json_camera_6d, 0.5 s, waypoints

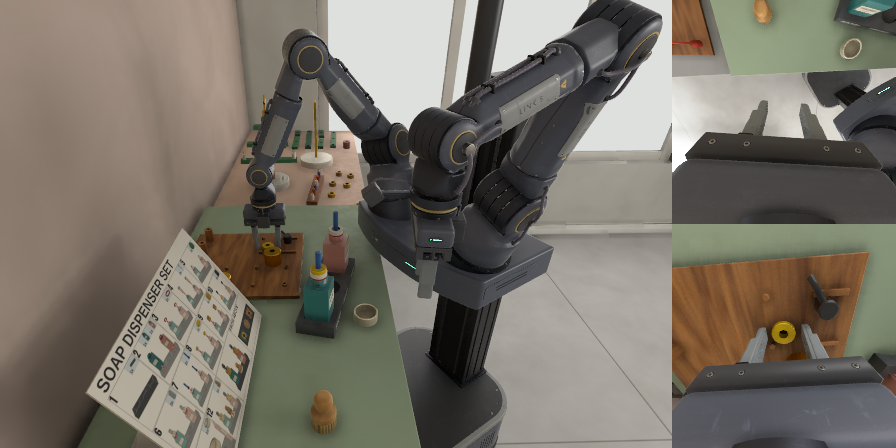R -196 57 1179, 0 86 50, 100 -3 4, 49. L 136 84 631, 0 86 50, 11 -50 86, 46. Base. Camera 672, 0 -86 -50
{"right": {"position": [-0.196, 0.057, 1.179], "rotation": [-0.051, -0.503, 0.863, 0.999, -0.026, 0.044], "gripper": 0.049}, "left": {"position": [0.136, 0.084, 0.631], "rotation": [-0.994, -0.057, 0.095, 0.111, -0.502, 0.858], "gripper": 0.046}, "base": [0.000, 0.000, 0.000]}

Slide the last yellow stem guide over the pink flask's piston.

{"right": {"position": [-0.196, 0.057, 1.179], "rotation": [-0.051, -0.502, 0.863, 0.999, -0.025, 0.044], "gripper": 0.028}, "left": {"position": [0.136, 0.085, 0.631], "rotation": [-0.994, -0.057, 0.092, 0.108, -0.503, 0.858], "gripper": 0.046}, "base": [0.000, 0.000, 0.000]}
